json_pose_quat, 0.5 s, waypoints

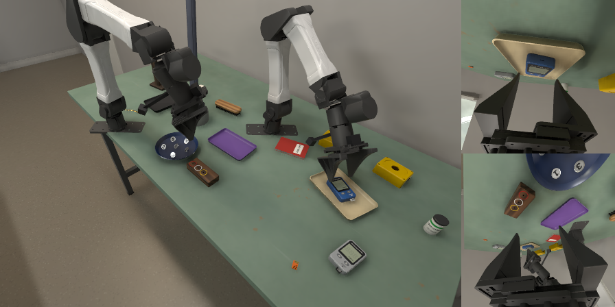R 246 20 936, 0 47 -88, -100 -8 -4, 75. L 339 464 847, 66 22 -71, -31 95 0, 66. Camera 814 137 1371, -73 1 -68, -1 100 2
{"right": {"position": [0.246, 0.020, 0.936], "rotation": [0.178, -0.716, 0.655, 0.163], "gripper": 0.075}, "left": {"position": [0.339, 0.464, 0.847], "rotation": [0.372, -0.146, 0.914, 0.062], "gripper": 0.066}}

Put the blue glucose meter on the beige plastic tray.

{"right": {"position": [0.245, 0.020, 0.935], "rotation": [0.178, -0.715, 0.656, 0.163]}, "left": {"position": [0.323, 0.463, 0.923], "rotation": [0.385, -0.146, 0.909, 0.069], "gripper": 0.075}}
